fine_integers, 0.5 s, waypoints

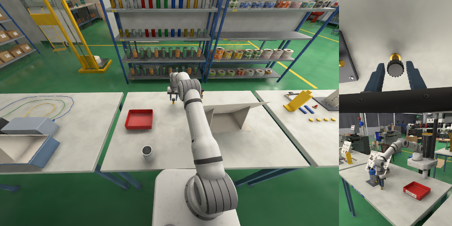R 779 112 914, 0 1 -100, 5 100 1, 39. Base. Head 0 49. Camera 2 150 1604, 66 0 -75, 0 -100 0
77855,11168,91390,789,31396,99,3898,0,0,0,-17,8485

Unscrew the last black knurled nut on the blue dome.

77822,11179,93042,1951,31338,100,3898,-7,4,-6,-21,8479
